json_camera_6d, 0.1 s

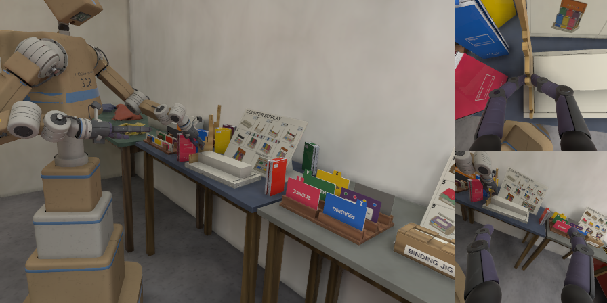R -296 -58 1039, 73 4 68, 68 -13 -72, 126, tips 0 -74 146, 0 74 147. L -132 -20 1593, 39 64 67, 70 27 -66, 0, tips 0 5 145, 0 -10 146. Base. Camera 506, 5 -96 -28
{"right": {"position": [-0.296, -0.058, 1.039], "rotation": [-0.056, -0.991, 0.119, 0.684, -0.125, -0.719], "gripper": 0.126, "thumb": [0.000, -0.074, 0.146], "index": [0.000, 0.074, 0.147]}, "left": {"position": [-0.132, -0.020, 1.593], "rotation": [0.600, -0.724, 0.341, 0.700, 0.268, -0.661], "gripper": 0.000, "thumb": [0.000, 0.005, 0.145], "index": [0.000, -0.010, 0.146]}, "base": [0.000, 0.000, 0.000]}

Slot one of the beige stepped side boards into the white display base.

{"right": {"position": [-0.296, -0.058, 1.039], "rotation": [-0.057, -0.991, 0.121, 0.684, -0.127, -0.719], "gripper": 0.126, "thumb": [0.000, -0.074, 0.146], "index": [0.000, 0.074, 0.147]}, "left": {"position": [-0.133, -0.017, 1.594], "rotation": [0.601, -0.721, 0.344, 0.700, 0.267, -0.662], "gripper": 0.000, "thumb": [0.000, -0.026, 0.123], "index": [0.000, 0.035, 0.112]}, "base": [0.000, 0.000, 0.000]}
